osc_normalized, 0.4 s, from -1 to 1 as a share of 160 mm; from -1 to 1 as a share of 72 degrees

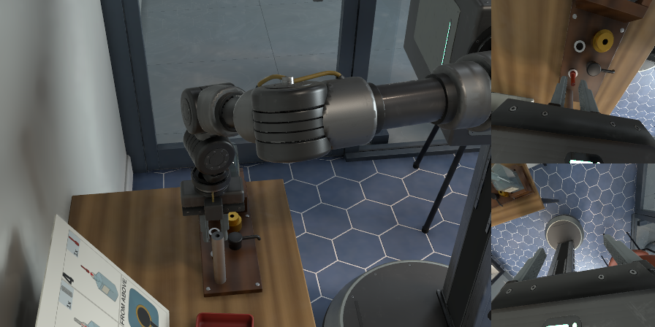R 328 -205 393, 0 0 -100, 0 -100 0, 110. L 550 193 75, 0 0 -100, -100 -6 0, 23. Base. Camera 513 1070 964, -2 -77 -63, -100 4 -2

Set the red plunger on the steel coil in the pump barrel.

[0.000, 0.000, 0.000, 0.000, 0.000, 0.000, -1.00, 0.000, -0.002, -0.041, 0.000, 0.000, 0.000, 0.95, 0.000, 0.000, 0.000]
